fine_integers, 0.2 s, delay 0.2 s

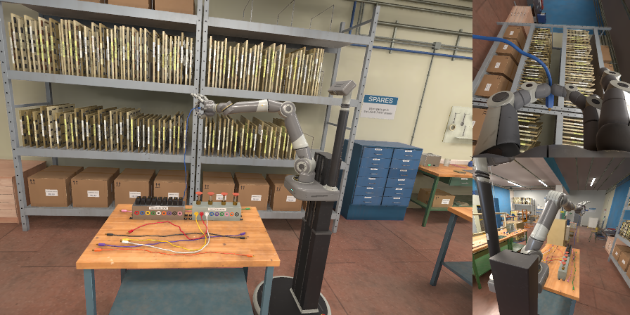R 792 -343 786, 73 -67 -9, 7 -6 100, 0, tips 0 -13 158, 30 94 177, 0 8 162, -30 95 176. Base. Camera 830 1588 925, -18 -95 -24, -98 16 8
79217,-34291,78635,15584,6857,6212,0,0,-1291,15811,3034,9427,17662,0,775,16151,-3034,9487,17606,0,0,0

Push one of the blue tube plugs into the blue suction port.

79299,-34363,81943,15558,6867,6271,0,0,213,14806,3034,9420,17668,0,-1716,14338,-3034,9454,17621,0,0,-1
